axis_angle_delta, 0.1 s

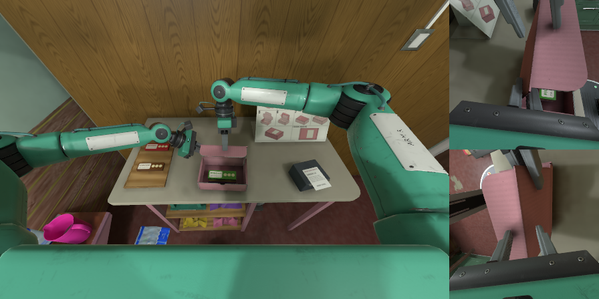R 539 0 1054, -33 -2 -94, 94 1 -33, 44. L 552 79 994, 10 -76 -64, -98 2 -18, 8. Base. Head 0 50. Camera 134 0 1507, 64 0 -77, 0 -100 0

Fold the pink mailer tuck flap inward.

right position: 0.0 0.2 -1.8; rotation: 0.07 1.00 0.00 6.1; gripper: 4.4
left position: 0.3 -0.1 0.4; rotation: -0.56 0.41 0.72 1.8; gripper: 0.0
base: 0.0 0.0 0.0
